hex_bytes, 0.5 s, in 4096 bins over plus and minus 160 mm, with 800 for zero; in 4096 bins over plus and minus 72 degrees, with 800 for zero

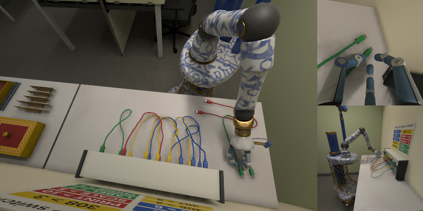R 336 723 37, 7 64 -76, -83 -39 -40, 24, tips 0 -19 146, 18 10 147, -17 10 147. Base. Camera 1566, -5 90 42, 100 5 0

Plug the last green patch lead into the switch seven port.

82D7E38EB7EF7F5810D4B800800800800800800800800800800800800
